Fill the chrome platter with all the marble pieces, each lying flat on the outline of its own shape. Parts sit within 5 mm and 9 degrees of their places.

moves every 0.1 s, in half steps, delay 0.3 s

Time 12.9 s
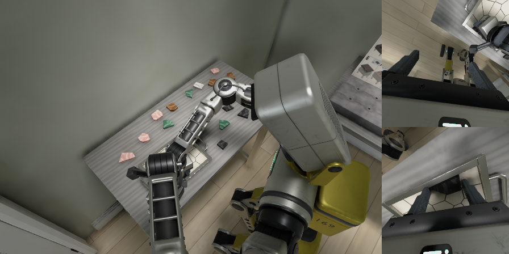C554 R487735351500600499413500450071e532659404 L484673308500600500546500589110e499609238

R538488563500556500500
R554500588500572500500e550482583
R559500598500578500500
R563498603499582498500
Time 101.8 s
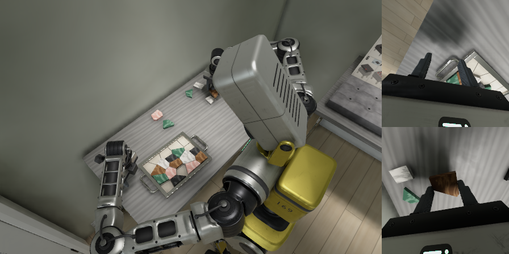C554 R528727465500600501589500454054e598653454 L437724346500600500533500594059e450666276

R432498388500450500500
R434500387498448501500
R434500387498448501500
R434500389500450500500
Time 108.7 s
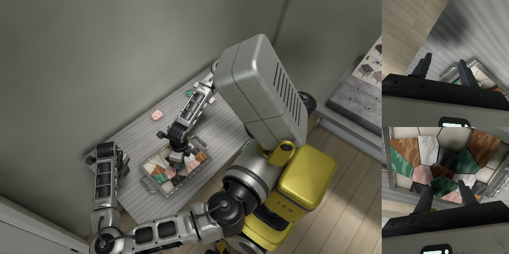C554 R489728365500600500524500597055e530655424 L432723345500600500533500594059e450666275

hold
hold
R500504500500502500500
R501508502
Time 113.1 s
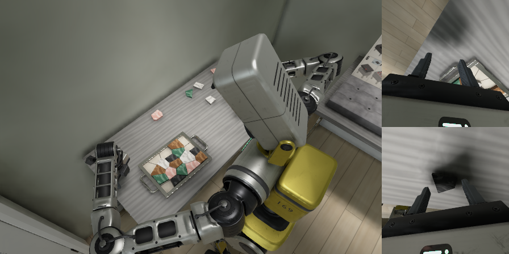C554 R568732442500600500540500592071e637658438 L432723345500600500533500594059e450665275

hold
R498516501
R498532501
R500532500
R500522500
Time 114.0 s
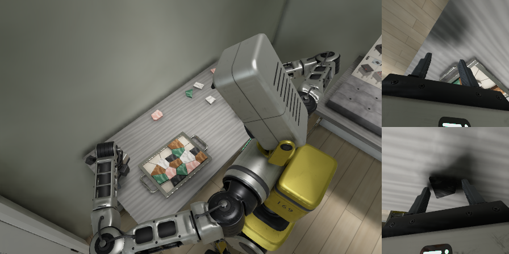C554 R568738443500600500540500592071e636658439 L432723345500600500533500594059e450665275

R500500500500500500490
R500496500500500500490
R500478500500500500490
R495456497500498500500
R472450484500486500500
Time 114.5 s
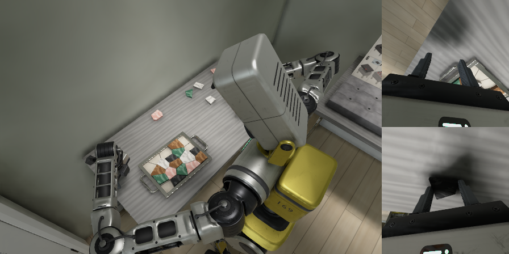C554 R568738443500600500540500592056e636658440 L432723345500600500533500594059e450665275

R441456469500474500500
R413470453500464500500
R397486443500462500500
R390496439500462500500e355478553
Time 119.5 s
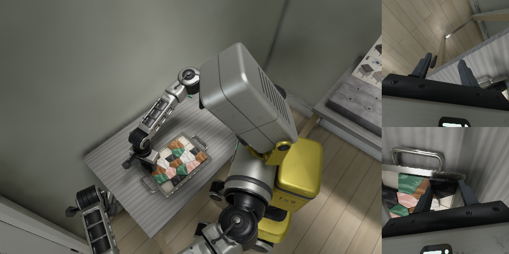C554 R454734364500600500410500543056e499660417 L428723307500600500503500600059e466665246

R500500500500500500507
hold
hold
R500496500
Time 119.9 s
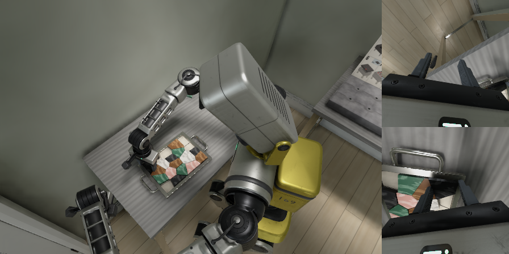C554 R454734364500600500410500543065e499660417 L428723307500600500503500600059e466665246

R500478500
R504462505500506500496
R521472533500536500500
R544492564500568500500e533480569
R560502588500588500500e550484589
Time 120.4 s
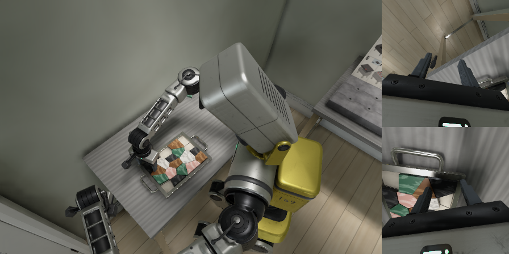C554 R454733364500600500410500543063e499659417 L428723307500600500503500600059e466665246

R568502600499596498500e564484593
R571502603499598498500
R574504604500596500500
R574504604500596500500
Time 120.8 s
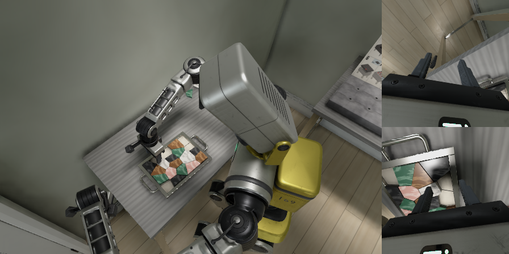C554 R462729376499600500435499576059e506655430 L428723307500600500503500600059e466665246

R571502603499598498500
R571502603499598498500e607494562
R573502602501596497500
R571500603502596499500
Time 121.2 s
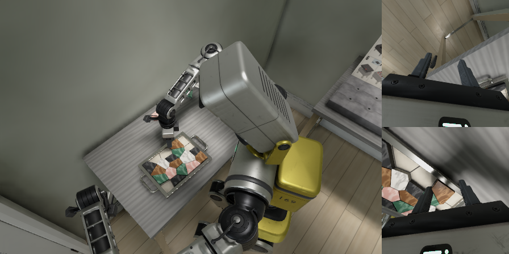C554 R477730398499600500500500600059e524654449 L428723307500600500503500600059e466665246

R572500605500596500500
R574500604499598498500
R574500604499598498500
R571500603500596500500
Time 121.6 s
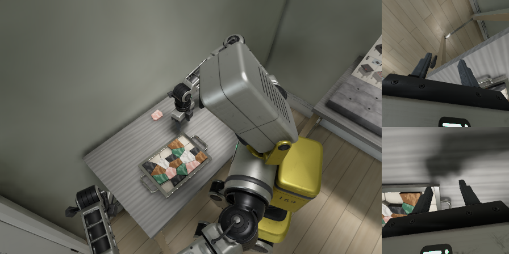C554 R493730419499600500566500575059e548653461 L428723307500600500503500600059e466665246

R571502603502594499500
R568502598502594499500
R561504590500590500500
R548508571500582500500
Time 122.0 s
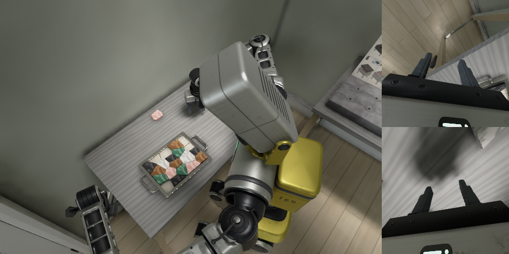C554 R509730441499600499599501514059e575655463 L428723307500600500503500600059e466665246

R535512550499572498500
R519508525501544497500e513506496
R505504509502516499500e505506496
Re501504497
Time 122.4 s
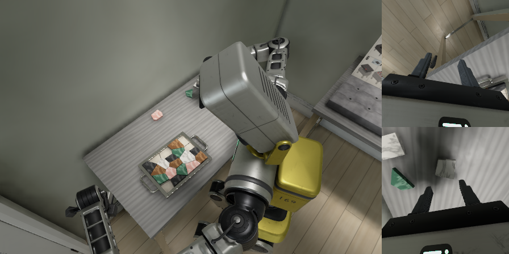C554 R522731459499600500587500450059e592656459 L428723307500600500503500600059e466665246

hold
hold
R499516498
R499530498
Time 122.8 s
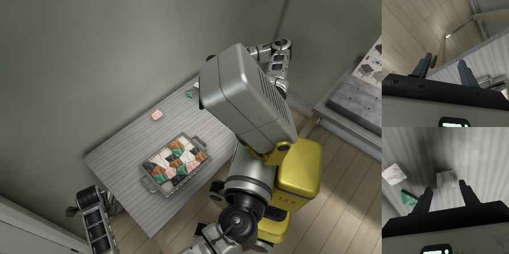C554 R524732463500600500575500434059e594657459 L428723307500600500503500600059e466666246

R500530500
R501520502
R500510500
R498504501500500500460
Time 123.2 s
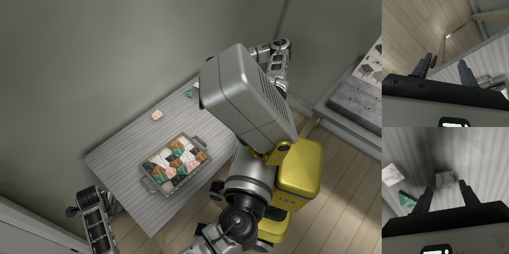C554 R524735462500600500575500434059e593657459 L428723307500600500503500600059e466666246

R500502500500500500460
R500500500498500501460
hold
R500500500500500500500
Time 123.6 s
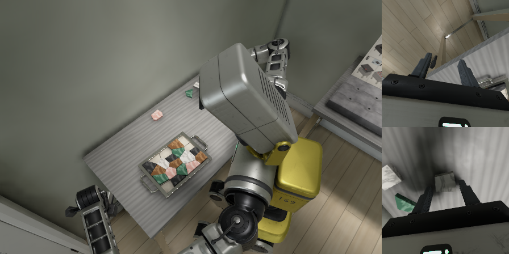C554 R524738463500600500575500434059e591657459 L428723307500600500503500600059e466666246

R500500500502500499460
R500500500500500500490
R500500500500500500490
R500496500500500500490
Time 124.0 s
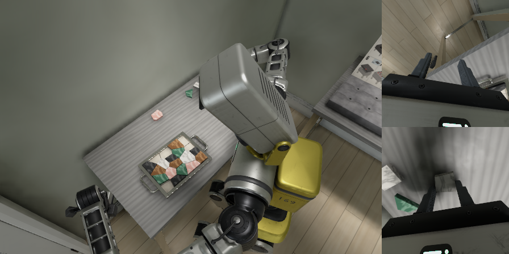C554 R524738463500600500575500434045e592657459 L428723307500600500503500600059e466666246

R500476500
R499456496500492500500
R489452474500460500500
R479458448500424500500
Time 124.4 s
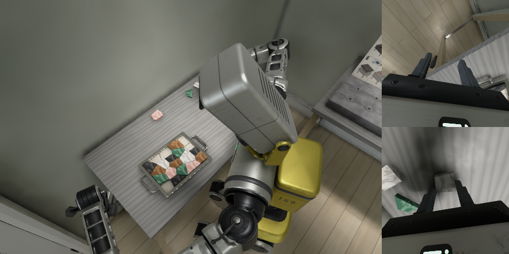C554 R524738463500600500575500434045e592657459 L428723307500600500503500600059e466666246

R466472421500402500500
R461484406500394500500
R458494398499392498500e430490517 Le498500501
R458498398499392498500e416484515
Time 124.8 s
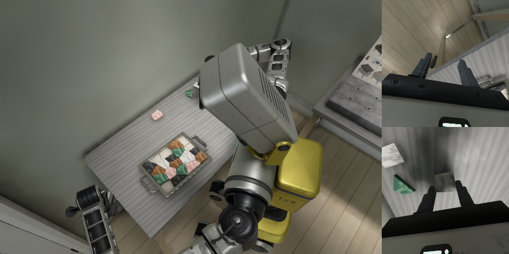C554 R522729457500600500591500458045e592657459 L428723307500600500503500600059e466666246

R458498398500394500500
R460502395498394501500
R458500396498392501500
R458500396498392501500e384490485
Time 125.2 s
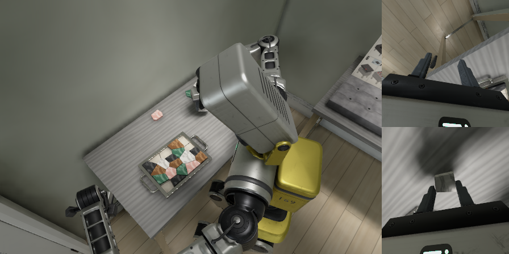C554 R513727437500600501594499535045e578655462 L428723307500600500503500600059e466665246

R460500395500392500500e378486475
R458500398500394500500
R458498398500394500500
R458500398498392501500
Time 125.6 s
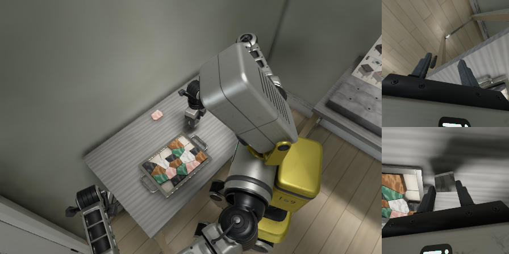C554 R504727415500600500541500591045e555653462 L428723307500600500503500600059e466665246

R458500396498392501500e397498435
R458500398500392500500e402492427
R458498398500392500500e410496418
R458498396498392501500e422504416
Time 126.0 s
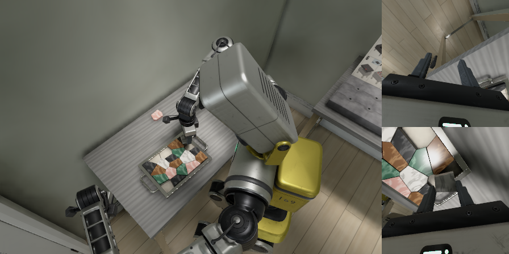C554 R495727393500600500464500593045e530652453 L428723307500600500503500600059e466665246

R458500396498392501500e431504411
R458500398498392501500e439506409
R460502404501394502500e450508411 Le500498500
R465508413501398502500e460514416
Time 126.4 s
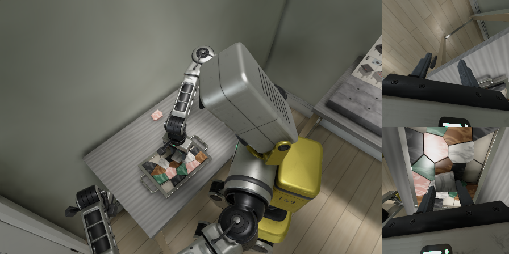C554 R486727371500600500408500540045e510652436 L428723307500600500503500600059e466665246

R474514433500406500500e477516436
R481514454498418501500e483510455
R491512478498450501500
R496502493
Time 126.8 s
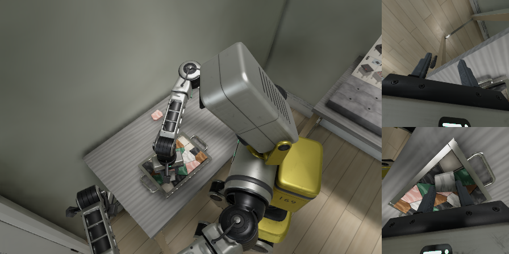C554 R477728351500600501406500465045e499654417 L428723307500600500503500600059e466665246

hold
R500500500500500500500
hold
hold
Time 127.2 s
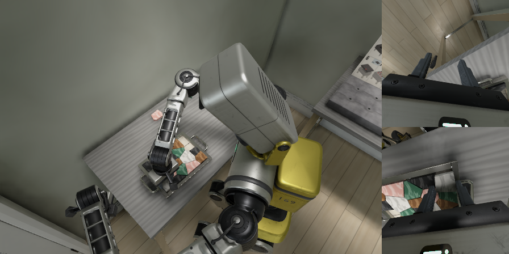C554 R475730344500600500427500432045e497655410 L428723307500600500503500600059e466665246

R500504500
R501510502
R501516504
R501520504
R501516502
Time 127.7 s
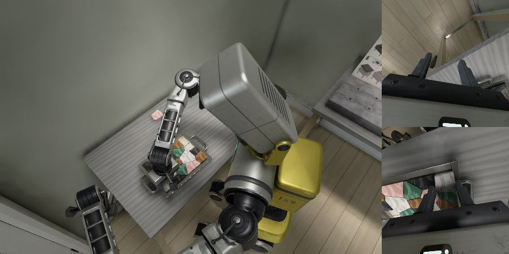C554 R475730344500600500427500432045e496656410 L428723307500600500503500600059e466665246

R500510500
R500504500
hold
hold
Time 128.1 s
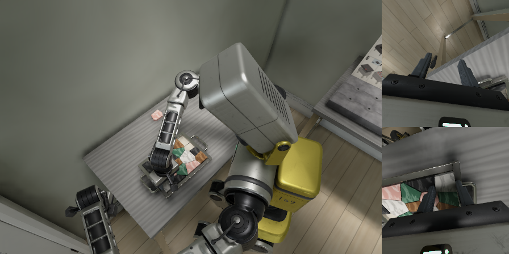C554 R475734345500600500427500432045e497658410 L428723307500600500503500600059e466665246

R500500500500502500510
R500500500500502500507
hold
hold
hold
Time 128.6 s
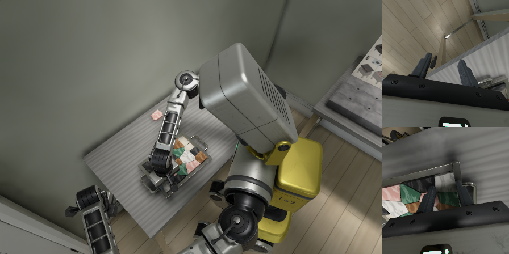C554 R475734345500600500426500432045e497658410 L428723307500600500503500600059e466665246

hold
R500488500
R500468500
R506464519500510500512
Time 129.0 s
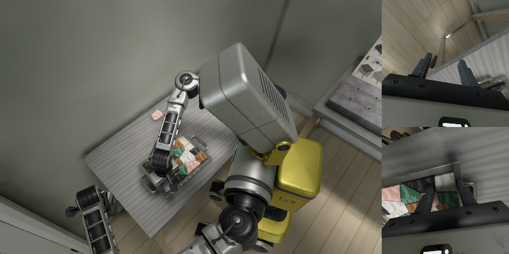C554 R475734345500600500426500432052e497658410 L428723307500600500503500600059e466665246

R518480555500528500500
R529498589500544500500e533486582
R535504608500552500500e549486598
R537502614500552500500e560488600
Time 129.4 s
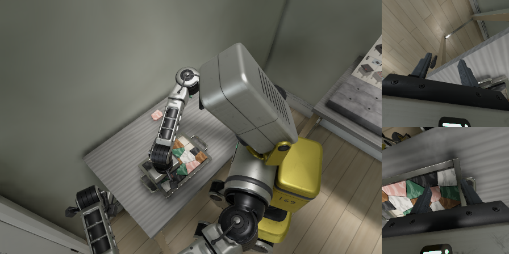C554 R476729347500600500423500436064e497655412 L428723307500600500503500600059e466665246

R540502617501552497500e573494600
R538500618502554499500e582492595 Le500498500
R540504617500554500500e592496588
R538502618500552500500e603494582
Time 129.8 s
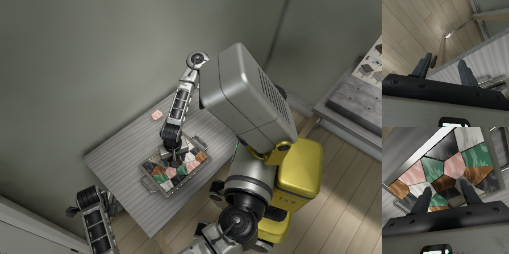C554 R483729370500600500405499469064e507653432 L428723307500600500503500600059e466666246

R539504620501552497500e610498573
R538500618501552497500e615500561
R540502617502552499500e617502548
R540502617502552499500e620502539
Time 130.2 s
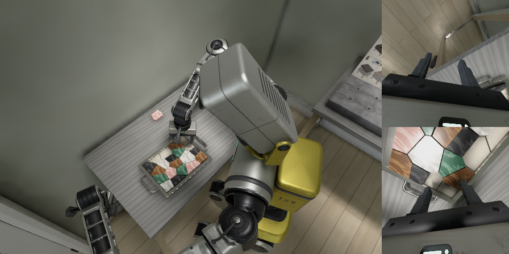C554 R492730395499600500400499508064e527652451 L428723307500600500503500600059e466666246

R537500618500554500500
R538500618500554500500
R538500618502552499500
R539500620502552499500
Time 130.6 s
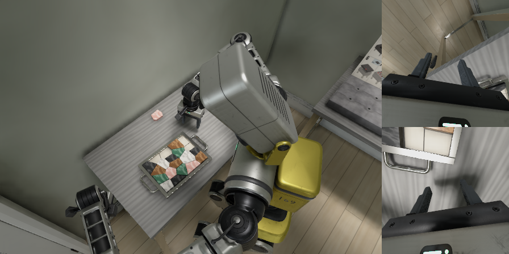C554 R501730420500600500411500545064e552652461 L428723307500600500503500600059e466665246

R539500620500554500500
R538500618500554500500
R538500616502552499500
R540502617501552497500
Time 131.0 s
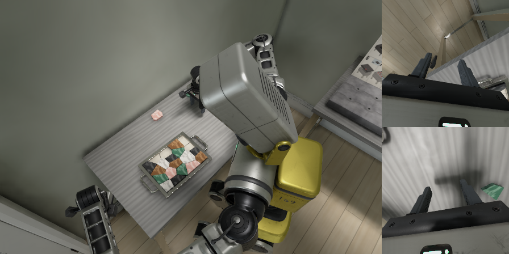C554 R509730445500600500435500576064e575654463 L428723307500600500503500600059e466665246

R540500617500552500500
R538500618500552500500
R538500618502554499500
R538500618502554499500
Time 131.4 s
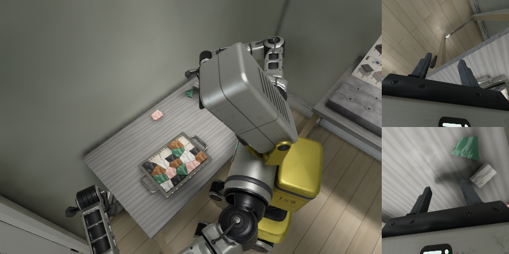C554 R518730470500600500469500595064e586656461 L428723307500600500503500600059e466665246

R538500618502552499500
R537500614502552499500
R535504606502550499500e454494509 Le499500498
R527506590502548499500
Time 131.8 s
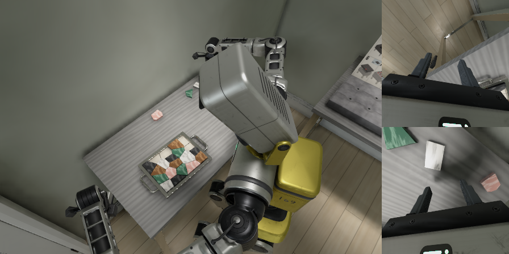C554 R527730495500600500508500600064e588656460 L428723307500600500503500600059e466665246

R519508572502544499500
R514512544500532500500
R507506521
R502500506502504499500
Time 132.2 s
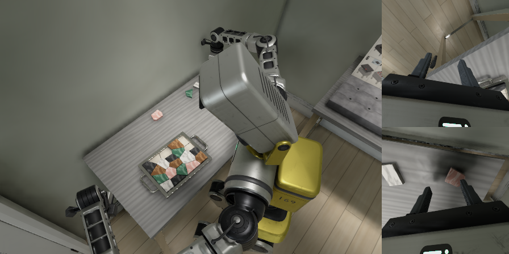C554 R534731516500600500543500590064e579655462 L428723307500600500503500600059e466665246

hold
hold
hold
R499518498
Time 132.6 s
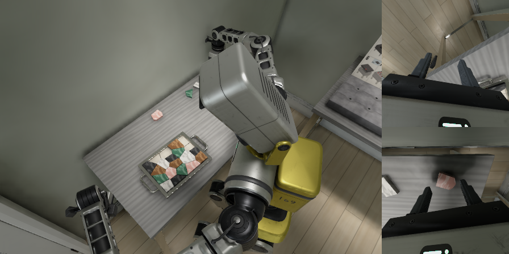C554 R535732520500600500552500585064e574656463 L428723307500600500503500600059e466665246

R497532499
R498532501
R498520501
R500510500
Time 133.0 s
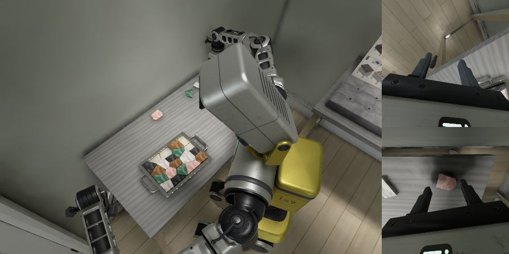C554 R535734520500600500552500585064e574657463 L428723307500600500503500600059e466665246

R500504500500500500460
R500502500500500500460
R500500500500500500460
R500500500500500500490
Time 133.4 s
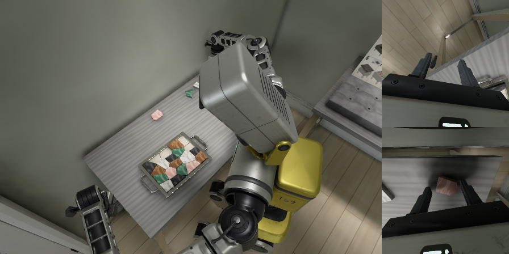C554 R535738520500600500552500585064e572658463 L428723307500600500503500600059e466665246

R500496500500500500490
R500478500500500500490
R498456494500496500500
R491450467500470500500
R483456436498438501500
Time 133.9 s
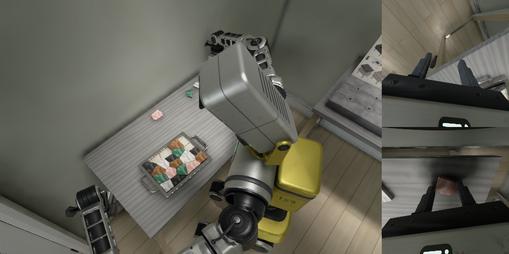C554 R535737520501600500552500585049e572658463 L428723307500600500503500600059e466665246

R475472405498420501500
R469486386500416500500
R466494376500414500500
R465498375498412501500
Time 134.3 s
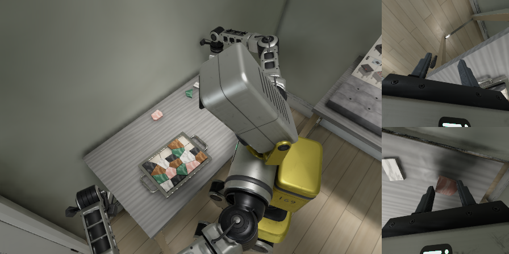C554 R532728511500600500525500597049e581656462 L428723307500600500503500600059e466665246

R465502375497412499500
R465502375497414499500
R465500375498414501500
R467500374498412501500
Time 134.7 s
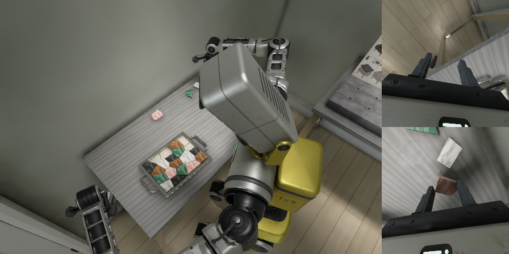C554 R525727485500600501463499593049e591656460 L428723307500600500503500600059e466665246

R468502376498412501500
R466500376499414498500e447490513 Le499500498
R466500376500414500500e432486512
R464498377500414500500e420482512
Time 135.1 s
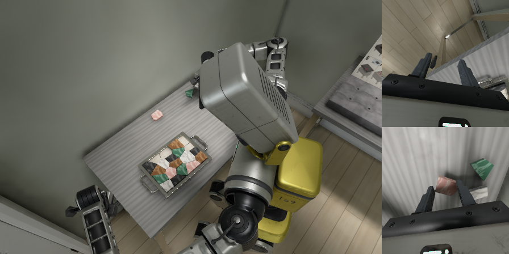C554 R518727459500600501414500552049e589656460 L428723307500600500503500600059e466665246

R468502376497414499500e403484506
R466500376498414501500
R466500376498414501500
R467500378500416500500
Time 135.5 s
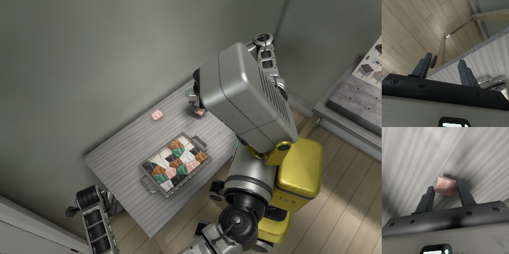C554 R510727433500600501400500490049e575654463 L428723307500600500503500600059e466665246

R468502384500418500500e373488466
R470506396498420501500e384494454
R478512419498426501500e410500456
R483516442498436501500
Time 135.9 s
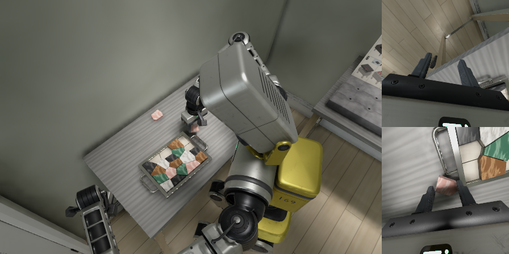C554 R503727407500600501426501433049e550651461 L428723307500600500503500600059e466665246

R492510469498460501500
R497504490
hold
hold
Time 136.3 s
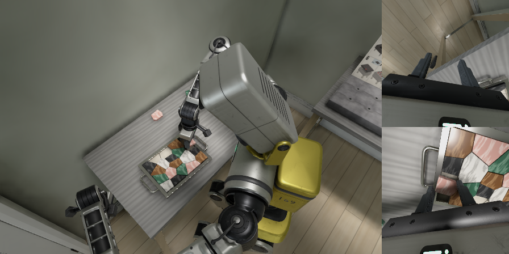C554 R498730391500600500468500405049e530651453 L428723307500600500503500600059e466665246

R501504502
R502508499
R499516498
R496520495
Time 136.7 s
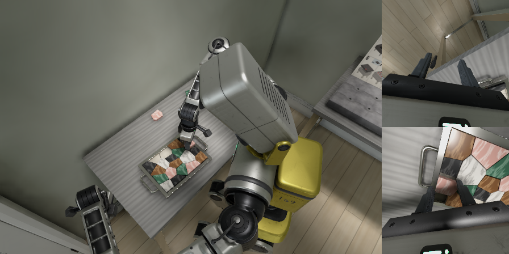C554 R498730391500600500470500405049e529651452 L428723307500600500503500600059e466665246

R497516497
R500510500
hold
hold
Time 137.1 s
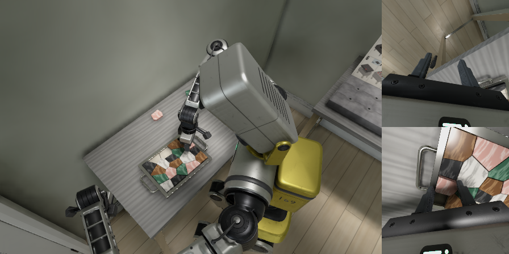C554 R498733390500600500470500405049e528653451 L428723307500600500503500600059e466665246

hold
R500500500500500500510
R500500500500500500507
hold
hold
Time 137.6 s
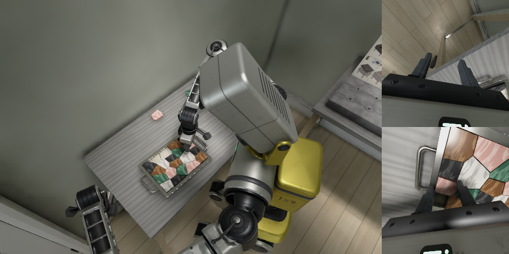C554 R498734390500600500470500405049e527654451 L428723307500600500503500600059e466665246

R500488500
R500468500
R494464508500522500513
R480480523500560500500
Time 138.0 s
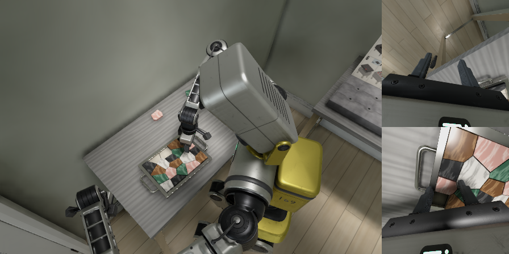C554 R498734390500600500470500405056e527654451 L428723307500600500503500600059e466665246

R468498536499590498500e513500506
R459504543499606498500e513500508
R457504548500610500500e513506506
R457504550502610499500e511504507
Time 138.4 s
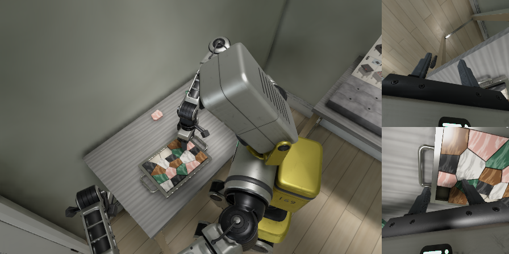C554 R496729393500600500452500412069e530651453 L428723307500600500503500600059e466665246

R457504550502610499500
R457502548500612500500
R457502548501612502500
R457500550501610502500e503502501
